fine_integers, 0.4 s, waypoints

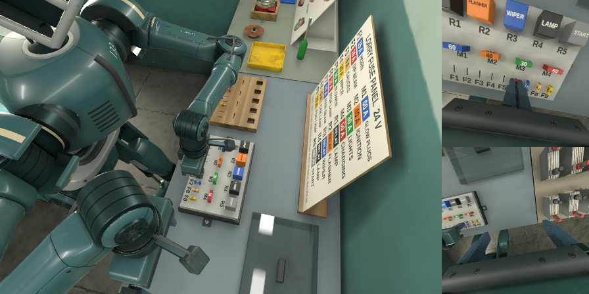R 341 -317 251, 1 0 -100, 0 -100 0, 110. L 325 -45 53, 1 0 -100, -2 -100 0, 4. Base. Camera 472 -401 726, -13 55 -82, 98 21 -2
34136,-31721,25140,31416,20,97,11000,32507,-4540,5273,31380,-315,166,378,0,0,0

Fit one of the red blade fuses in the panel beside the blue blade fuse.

34226,-31736,25049,31418,18,75,11000,32459,-4469,3432,31419,-304,75,0,16,-10,-2
